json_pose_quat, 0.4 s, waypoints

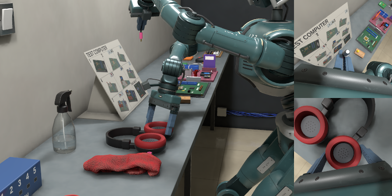R 441 190 39, 22 20 -96, 68 -73 1, 98. L 529 -104 353, 23 -60 -77, -93 -36 1, 4. Base. Camera 349 1564 510, 9 -96 -26, -100 -9 -1
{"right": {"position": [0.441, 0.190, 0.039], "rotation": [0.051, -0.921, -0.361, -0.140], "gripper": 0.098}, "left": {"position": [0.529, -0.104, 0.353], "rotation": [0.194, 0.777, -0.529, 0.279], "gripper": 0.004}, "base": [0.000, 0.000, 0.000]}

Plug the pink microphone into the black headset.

{"right": {"position": [0.441, 0.190, 0.037], "rotation": [0.054, -0.921, -0.361, -0.136], "gripper": 0.110}, "left": {"gripper": 0.000}}
